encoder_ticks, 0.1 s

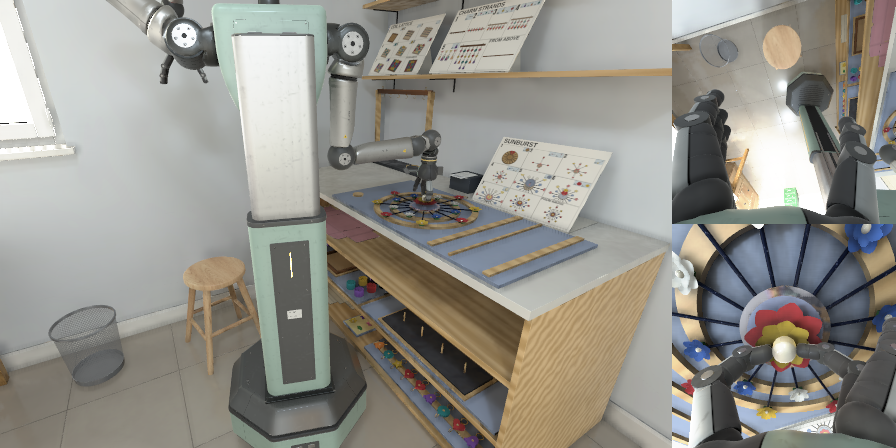R joints 2 -9 86 109 -17 -101 -58, 131 -562 857, -1 1 -100, 98 -19 -1, 23, tips 0 -21 129, 23 103 129, 0 20 131, -23 102 129. L joints 161 52 -139 121 -83 39 -127, 411 330 1315, 0 0 -100, 0 -100 0, 126, tips 0 76 145, 23 -74 147, 0 -74 147, -23 -74 147. Torso joints 890. Base. Camera -1118 34 1308, 91 -17 -38, -19 -98 -2
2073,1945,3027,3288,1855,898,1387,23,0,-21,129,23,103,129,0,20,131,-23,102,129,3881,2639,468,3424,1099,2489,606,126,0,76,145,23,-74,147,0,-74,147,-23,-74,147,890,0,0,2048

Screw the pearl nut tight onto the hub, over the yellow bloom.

2067,1944,3017,3286,1876,901,1431,5,0,-12,124,23,97,134,0,2,121,-23,98,132,3881,2638,468,3424,1099,2489,606,126,0,76,145,23,-74,147,0,-74,147,-23,-74,147,890,0,0,2048
